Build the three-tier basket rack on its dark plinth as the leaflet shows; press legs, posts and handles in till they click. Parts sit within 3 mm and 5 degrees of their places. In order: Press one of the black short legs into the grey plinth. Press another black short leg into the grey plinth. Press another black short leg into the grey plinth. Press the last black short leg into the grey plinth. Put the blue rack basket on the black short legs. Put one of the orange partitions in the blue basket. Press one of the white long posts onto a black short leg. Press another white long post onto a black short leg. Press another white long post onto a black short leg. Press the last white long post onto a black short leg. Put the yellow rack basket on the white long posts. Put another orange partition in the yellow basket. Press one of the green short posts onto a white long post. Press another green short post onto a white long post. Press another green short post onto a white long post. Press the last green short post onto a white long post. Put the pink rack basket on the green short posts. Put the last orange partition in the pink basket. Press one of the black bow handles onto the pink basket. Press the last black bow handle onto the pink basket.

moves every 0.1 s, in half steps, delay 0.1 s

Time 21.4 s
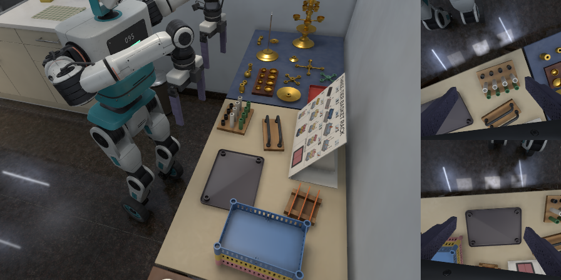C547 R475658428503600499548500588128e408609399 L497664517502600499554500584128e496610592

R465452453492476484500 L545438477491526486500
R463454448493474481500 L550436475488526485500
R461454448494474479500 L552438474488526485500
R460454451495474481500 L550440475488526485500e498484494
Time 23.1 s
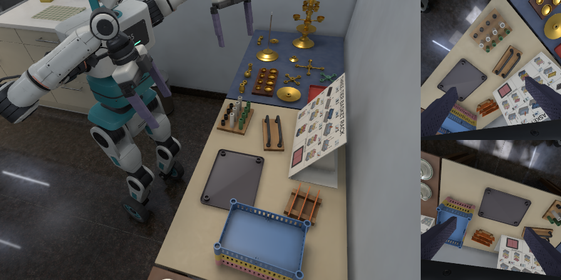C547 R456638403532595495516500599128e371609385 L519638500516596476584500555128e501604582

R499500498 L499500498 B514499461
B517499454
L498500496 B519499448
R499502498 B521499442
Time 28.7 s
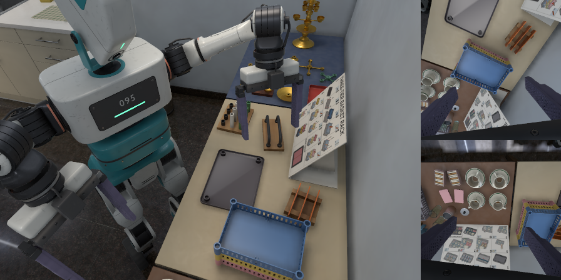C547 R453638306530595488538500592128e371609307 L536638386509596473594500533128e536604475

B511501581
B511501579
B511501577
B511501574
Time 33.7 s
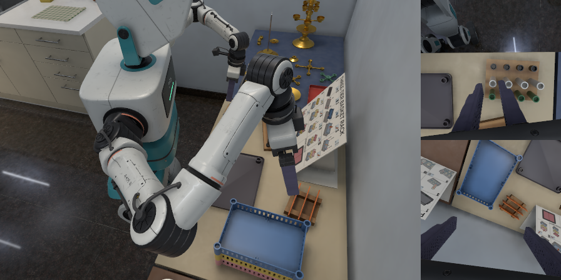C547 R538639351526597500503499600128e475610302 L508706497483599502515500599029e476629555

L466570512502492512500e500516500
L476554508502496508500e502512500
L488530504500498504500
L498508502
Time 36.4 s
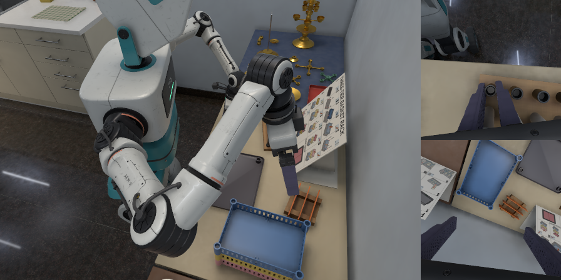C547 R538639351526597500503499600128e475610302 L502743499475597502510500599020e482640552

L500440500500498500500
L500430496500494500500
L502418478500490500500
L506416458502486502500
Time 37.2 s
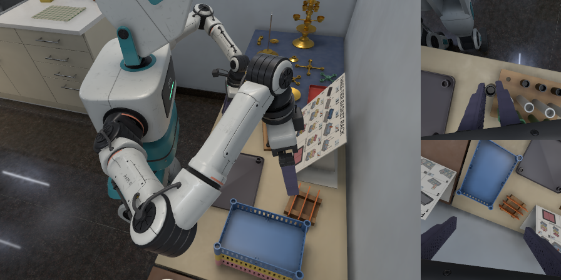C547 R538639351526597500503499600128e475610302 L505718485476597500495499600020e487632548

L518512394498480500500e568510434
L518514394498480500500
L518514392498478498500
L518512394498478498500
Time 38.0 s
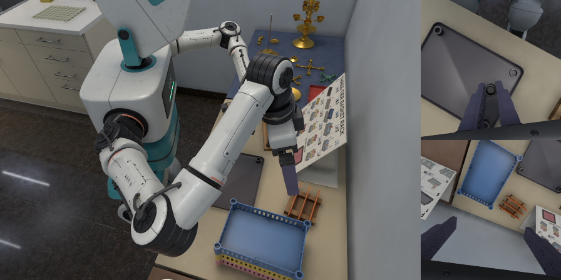C547 R538639351526597500503499600128e476610302 L512724438476597492464499593020e512639514

L520512396498480498500
L520514396498480498500
L520512396498478498500
L520512394498478498500e502514406
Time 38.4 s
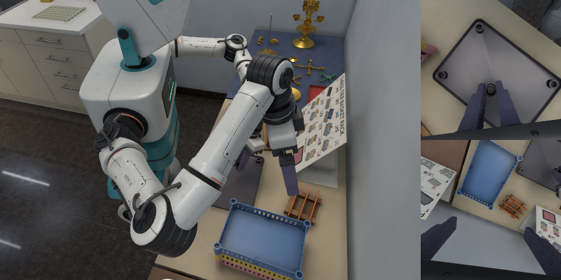C547 R538639351526597500503499600128e475610302 L516727411478597488449499586020e517644489

L520514396498480498500e496512402
L520518402500482498500
L516520420498484498500
L512522444498486498500
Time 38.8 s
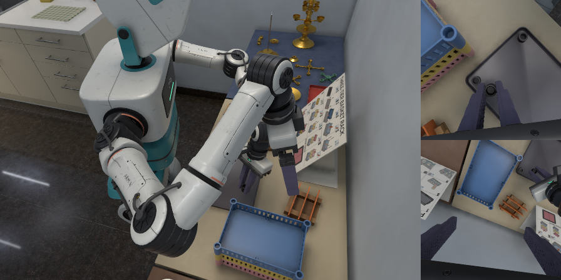C547 R538639351526597500503499600128e475610302 L519730392480597485438499578020e515646472

L508514472
hold
hold
hold
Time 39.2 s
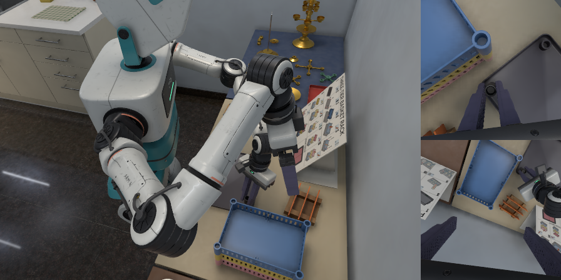C547 R538639351526597500503499600128e475610302 L520732384482597483433500574020e513649465

L504518502
L504532502
L502532502
L502526500
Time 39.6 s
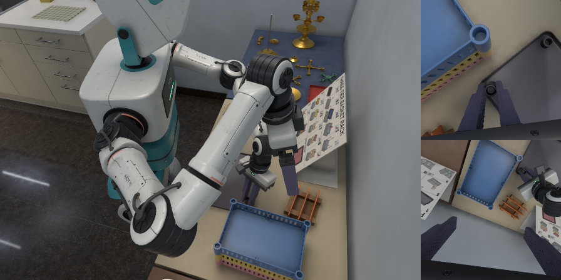C547 R538639351526597500503499600128e475610302 L521736384482597483433500574020e512651465

L502522500
L500520500
L500520502
L500522502
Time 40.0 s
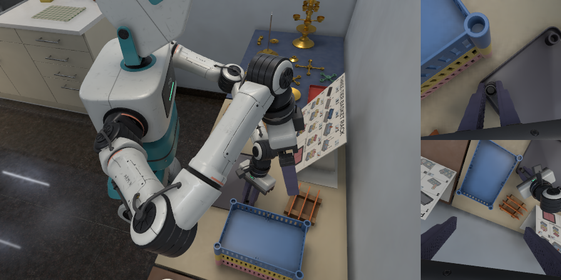C547 R538639351526597500503499600128e475610302 L521742384482597483433500574020e511654463

L500522502
L500528502
L500530502
hold
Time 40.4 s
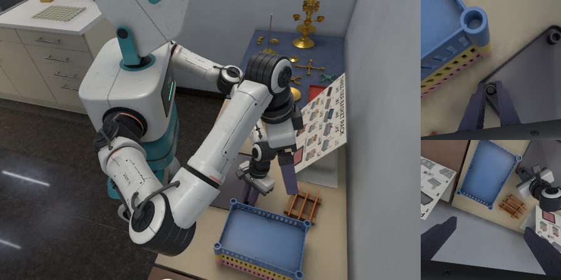C547 R537639351526597500503499600128e475610302 L521743384482597483433501574020e510655463

hold
hold
L500516502e500500496
L502506500502500500510
L502504500
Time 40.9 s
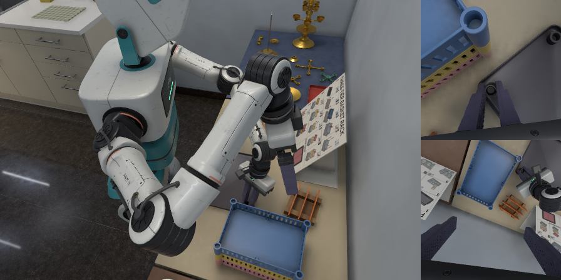C547 R538639351526597500503499600128e475610302 L521743384481597483433500574020e511654463

L502502500
hold
hold
hold
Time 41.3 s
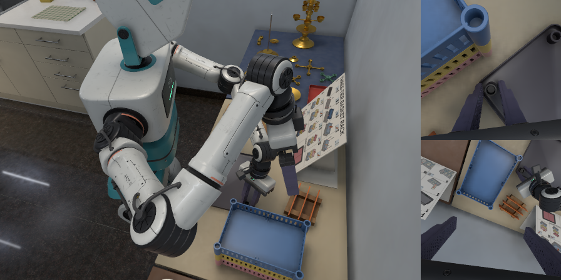C547 R538639351526597500503499600128e475610302 L521743384482597483433500574030e510654463

L500496500
L500480500
L500460500
L498448508500502500500
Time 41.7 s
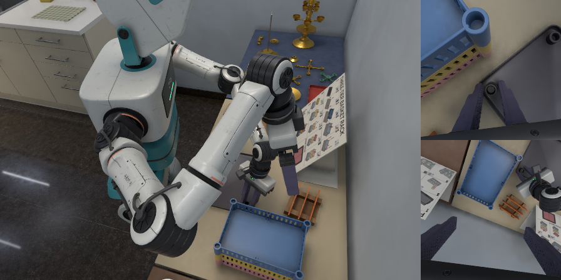C547 R538639351526597500503499600128e475610302 L521741384482597484433500574030e511653463

L496446522500506500500
L494452552500512502500e520466558
L490462582500516502500e520470584
L486476602500520500500e514478598
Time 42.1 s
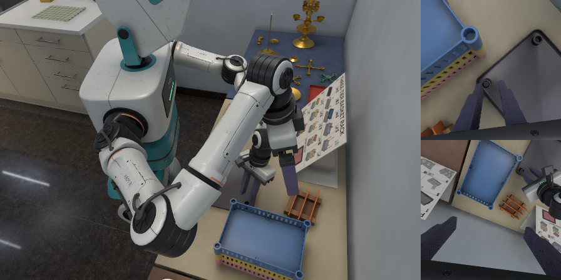C547 R538639350526597500503499600128e475610302 L521730390481597484437500577030e515646471

L484484606500520500500e506484600
L484490608502520502500e498484598
L484492610502522502500e492484594
L484490610502522502500e486484592
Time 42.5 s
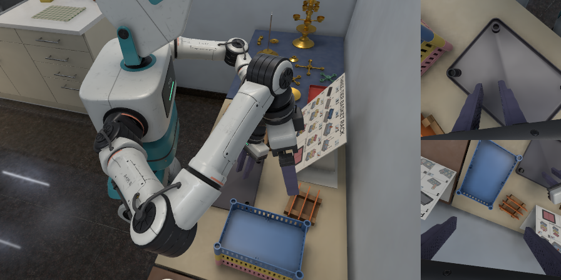C547 R538639351526597500503499600128e475610302 L518725412479597487448501586030e517642493

L484490610502520502500e480486588
L486490608502520502500e474484586
L486490608502520500500e468484584
L484490608502520500500e460486586
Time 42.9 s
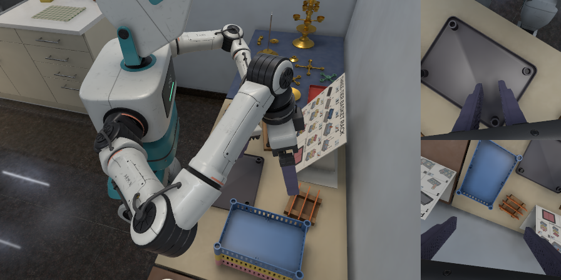C547 R538639351526597500503499600128e475610302 L515723436478597490463501593030e513638513

L484490608500520502500e454482584
L486490608500522502500
L486490608502520500500
L486488608502520500500
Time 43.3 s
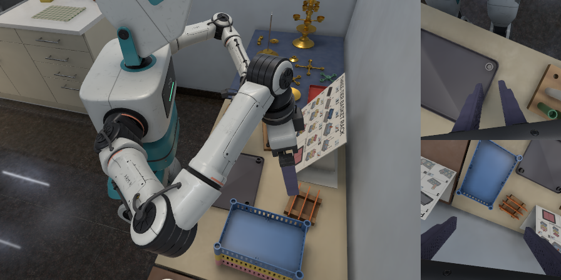C547 R538639351526597500503499600128e475610302 L512721460476597493477501597030e503635532

L484490608502520502500
L486490608502520502500
L486490608502520500500
L486490606502520500500e428488548
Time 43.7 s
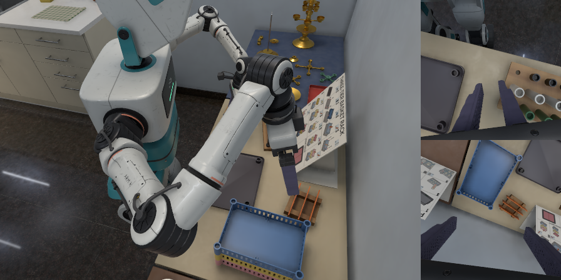C547 R538639351526597500503499600128e475610302 L509718487476597498494501600030e483633551

L486494602502520500500e432488540
L490502584502518500500
L490510560502514502500
L496508532
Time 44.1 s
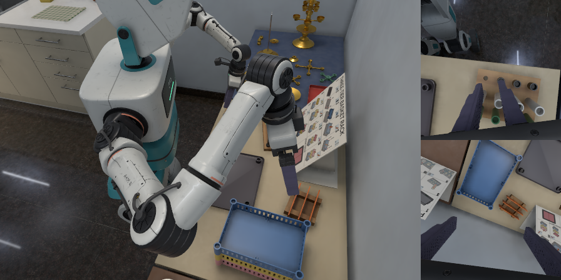C547 R538639351526597500503499600128e475610302 L507717507476597501508501600030e471632558

L500502510500502500500
L500500500
hold
hold
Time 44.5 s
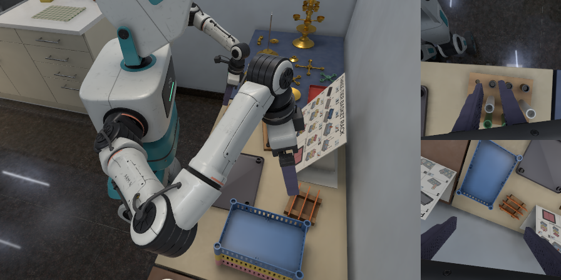C547 R538639351526597500503499600128e475610302 L506718510476597502510501600030e470632558

hold
L502526500502500500500
L502554500
L502570500
L500572500
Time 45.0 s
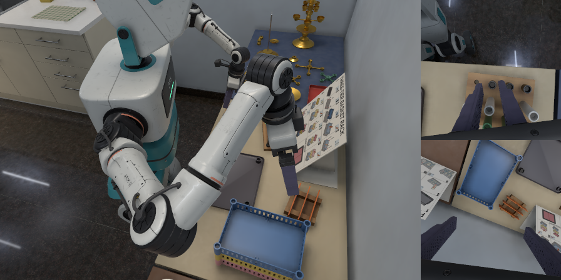C547 R538639351526597500503499600128e475610302 L506724510476597503510500600030e472633557

L500570500
L500564500
L500550500e520512488
L502536500
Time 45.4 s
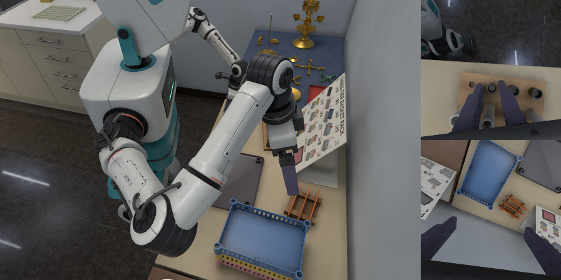C547 R538639351526597500503499600128e475610302 L506739510475597503510500600030e476638555

L502518500
hold
hold
L500498500500500500470
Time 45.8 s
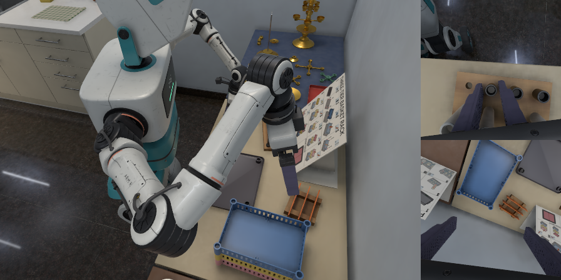C547 R538639351526597500503499600128e475610302 L506744510476597503510500600030e478639554

hold
hold
hold
hold
hold
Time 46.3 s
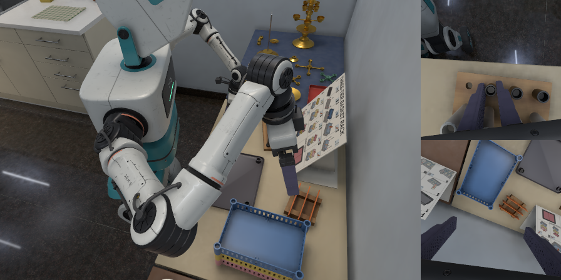C547 R538639351526597500503499600128e475610302 L506744510476597503510500600020e478639554

hold
hold
L500480500
L500458500
L500440498
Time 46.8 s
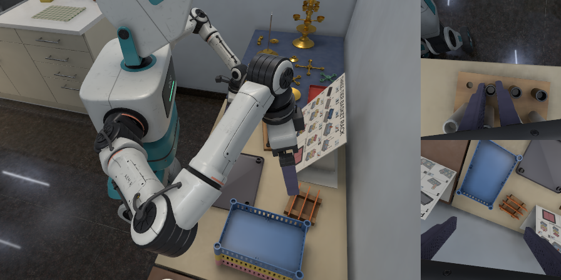C547 R538639351526597500503499600128e475610302 L506739510476597503510500600019e476638555

L500428494
L496418480
L492418458500498500500
L486440432
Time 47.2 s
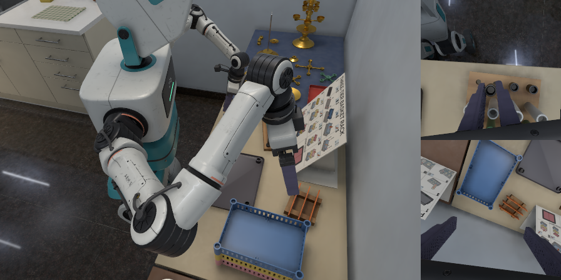C547 R538639351526597500503499600128e475610302 L506724506476597503510500600019e474634556

L482470410e554492472
L480494398500498502500e572496458
L480508394e576504450
L478514394e574512444
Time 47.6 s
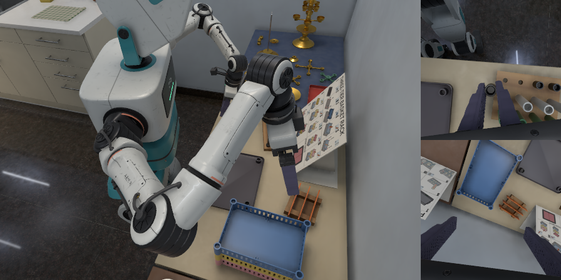C547 R538639351526597500503499600128e475610302 L501719484476597503508499600019e488633548

L480514396e572516436
L480512396498498500500e568518430
L480512396e566518418
L482512394498498500500
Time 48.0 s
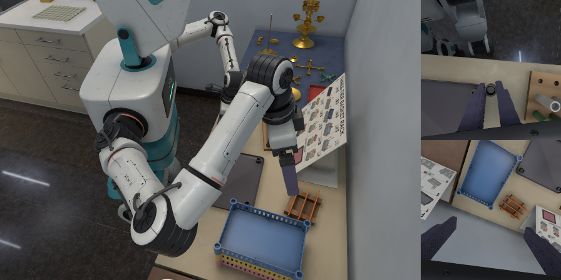C547 R538639351526597500503499600128e475610302 L497722464476597503508499600019e500636536

L480514396
L480514396
L480512396498498500500
L482512396e528520402
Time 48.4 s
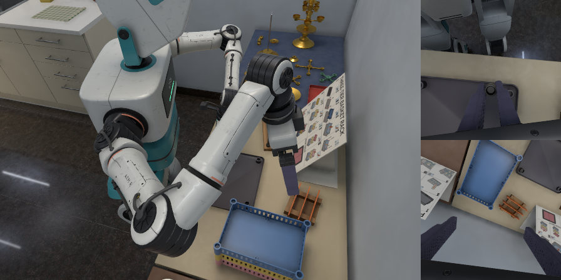C547 R538639351526597500503499600128e476610302 L491725438475597503507499600019e514642509

L480512396e522514400
L480514396
L480514396498498500500
L482514398
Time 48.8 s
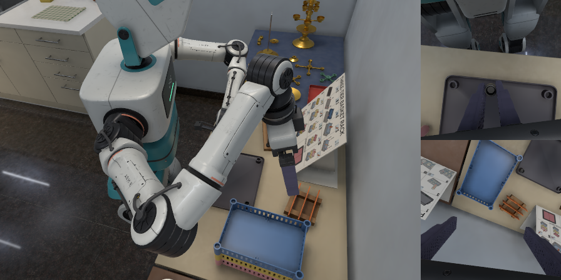C547 R538639351526597500503499600128e475610302 L487728418475597503506499600019e516645491

L482516404
L486520420498498498500
L490520444
L496514472
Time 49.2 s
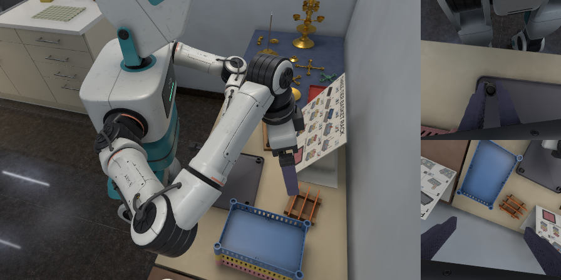C547 R538639350526597500503499600128e476610302 L483731399475597502505499600019e514650471

hold
L502500500
hold
hold
hold
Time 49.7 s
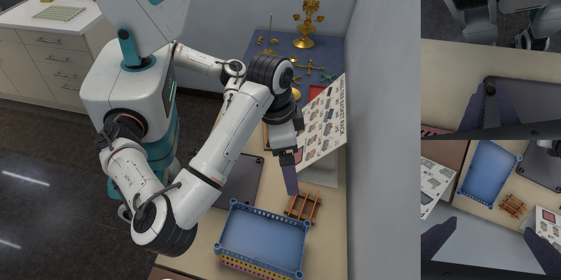C547 R538639351526597500503499600128e475610302 L483733396476597501505500600019e513651468

L502518502
L502536502e496510498
L500536500
L498528500
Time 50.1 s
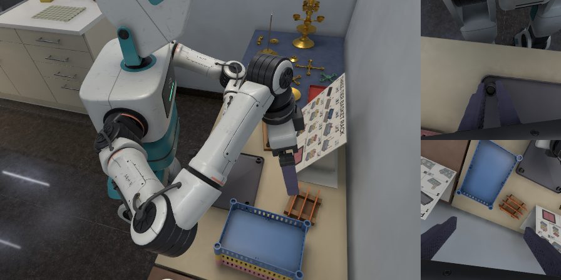C547 R538639351526597500503499600128e475610302 L483738397476597501505500600019e512653467

L498524500
L500522500
L500524502
L500524502
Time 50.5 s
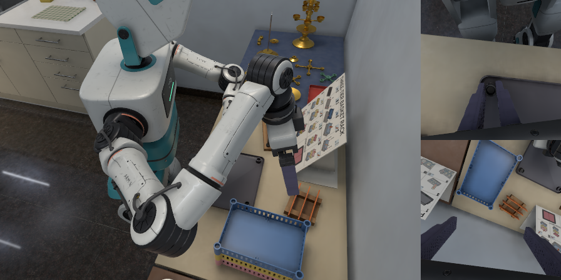C547 R538639351526597500503499600128e475610302 L483743397475597501505500600019e511656467

L500522502
hold
R502502498
hold
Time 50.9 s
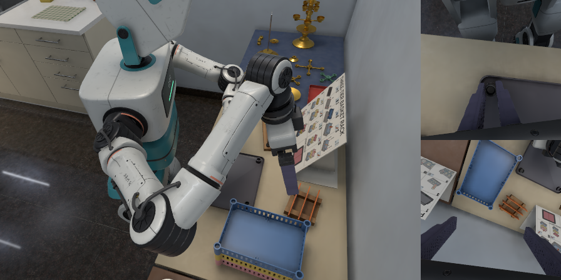C547 R538639351526597500503499600128e475610302 L483743397475597501505500600019e511656467

hold
L500512502
L500504500500500500510
L500502500
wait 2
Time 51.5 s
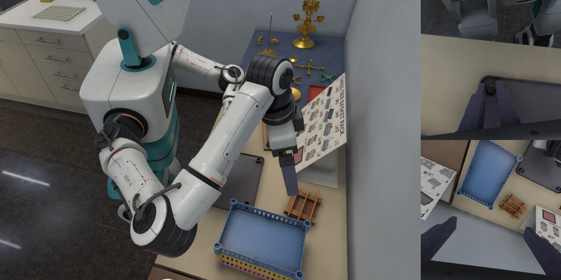C547 R538639351526597500503499600128e475610302 L483743397475597501505500600019e511656467

hold
hold
L500496500
L500480500
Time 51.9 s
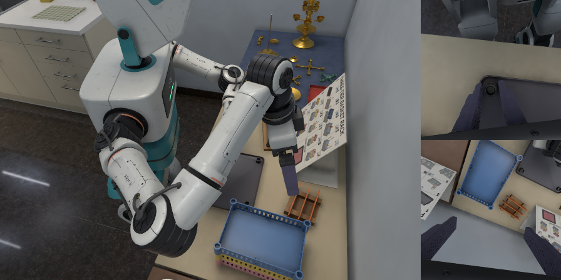C547 R538639351526597500503499600128e475610302 L483743397475597501505500600029e511656467

L502462502
L502450504
L502446510500500498500
L506444534500498498500
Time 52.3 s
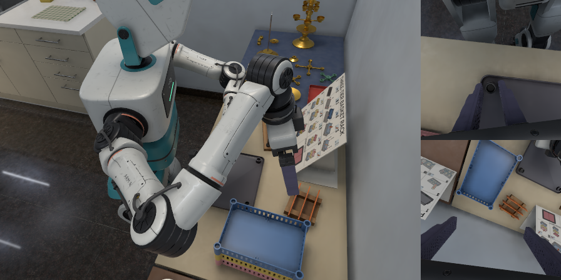C547 R538639351526597500503499600128e475610302 L483734397476597501505500600029e513651469

L512446560500496496500e520456562
L518462582500496496500
L520478594502496496500
L520488600502494496500
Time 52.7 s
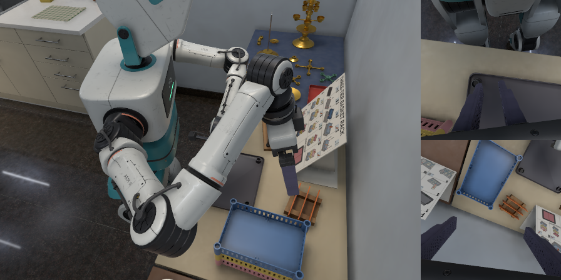C547 R538639351526597500503499600128e475610302 L486724411479598500502501600029e517643486

L520494600502494494500
L520496600502496494500
L522494600502496496500e478474600
L520494600502496496500
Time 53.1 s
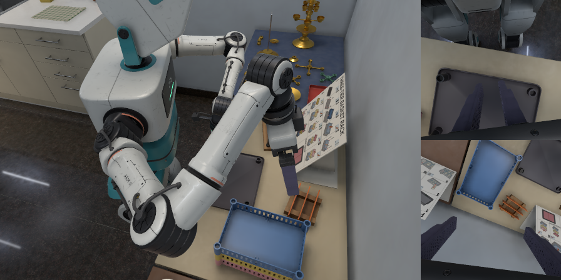C547 R538639351526597500503499600128e475610302 L491722433483599499498501600029e514639509

L520494600502496494500
L520494598502496494500
L522492600502496496500
L522494600502496496500
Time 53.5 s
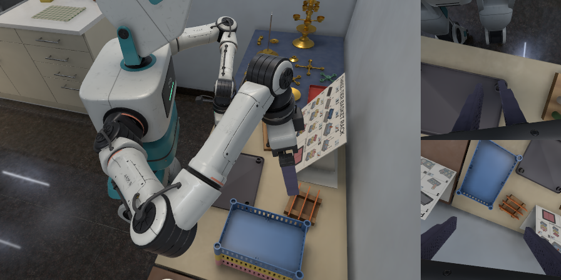C547 R538639351526597500503499600128e475610302 L496721452487599499495501600029e507636526

L520494600502494494500e426478584
L520494600502494494500
L522492598502496494500
L520494600502496496500
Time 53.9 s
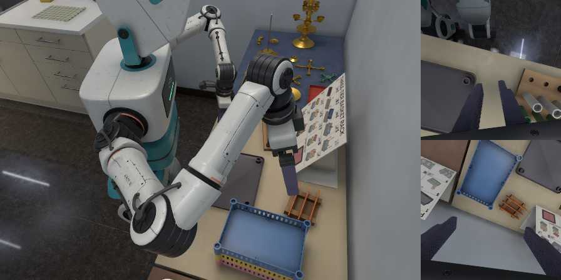C547 R538639351526597500503499600128e475610302 L501719474491600498491501600029e490632546

L520494600502496496500
L522494600502494494500
L522492600502494494500
L520494600504496494500
